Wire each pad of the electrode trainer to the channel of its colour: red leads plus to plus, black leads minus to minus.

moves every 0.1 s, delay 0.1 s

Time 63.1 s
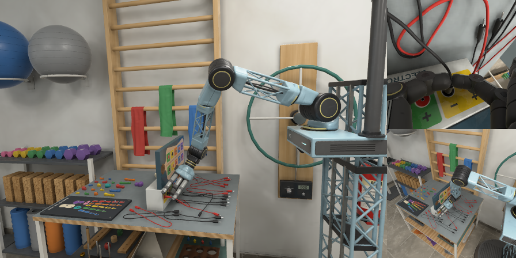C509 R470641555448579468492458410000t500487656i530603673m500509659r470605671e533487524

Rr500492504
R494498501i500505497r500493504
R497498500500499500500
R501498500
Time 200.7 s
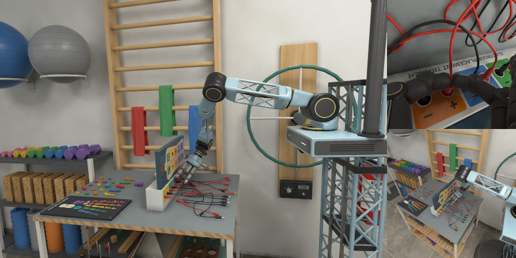C509 R482641608448579468492458410000t500487657i530600675m500509659r470603674e530500553

Rt500518488i500499500m500471479r500506496
Rt500512492i500504497m500479485r500510494
Rt500501498i500514491m500496496r500517488
Rt500493501i500516489m500508500r500513490
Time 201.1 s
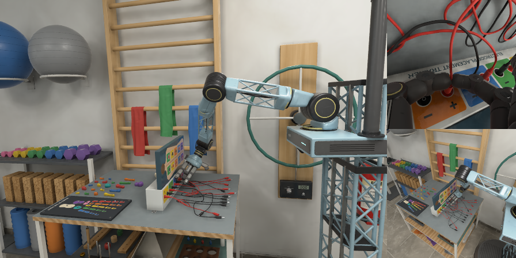C509 R482641608448579468492458410000t500487657i530604672m500509659r470607671e530500553

Rt500492501i500515489m500510501r500514488
Rt500492501i500511491m500511501r500508493
Rt500496501m500506501r500507494
Rt500499500i500504496m500502500
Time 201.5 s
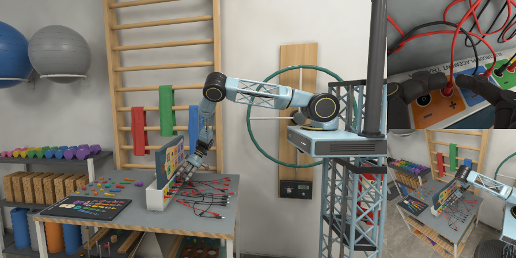C509 R483641608448579468492458410016t500479658i530622659m500519660r470622659e530500553

R501499500t500501500m500499500
R506495498500499500500
R513490496500497500500e501492494
R525484491499493500500m500499500
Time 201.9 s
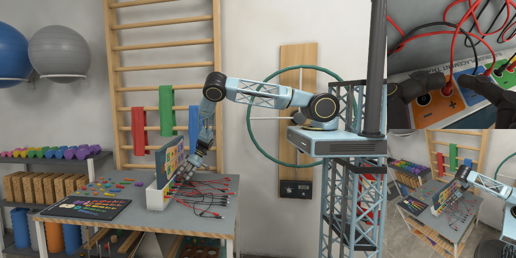C509 R484640607448579467493458410016t500479658i530624657m500519660r470624657e530499553

R535482485498487499500
R541486479497479499500
R542493475496472498500
R542499473496469497500
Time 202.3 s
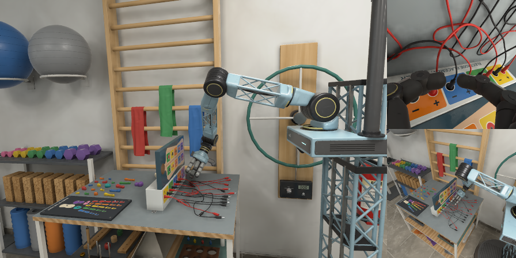C509 R498634600457578456512456411015t500480658i530625657m500518660r470624657e531495552

R540500473496467497500e497511497
R536500473496466497500e496513491
R532501473497465497500e495514484
R529501474498465497500
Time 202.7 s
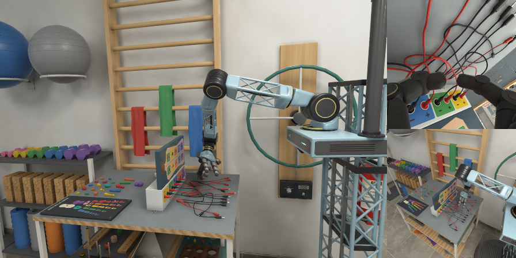C509 R514633589483577439547452426015t500480658i530625657m500518660r470624657e530499549

R528502473499464497500
R528503473500464498500
R527503473501464499500
R525503474502464500500
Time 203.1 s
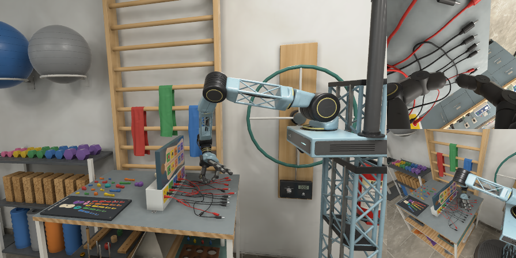C509 R526634579515577438575450457015t500480658i530625657m500518660r470624657e529501537

R523503474502464501500e503502448
R519503475502464503500e505501447
R515503476502464504500
R509503477501464506500
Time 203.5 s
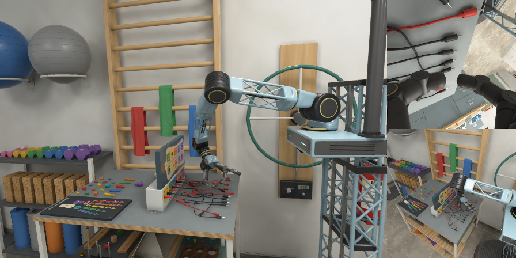C509 R535635569539579454589454496015t500480658i530625657m500518660r470624657e530501517

R504503478500464507500
R500503479499464508500
R498503480498465508500
R497503479496466508500
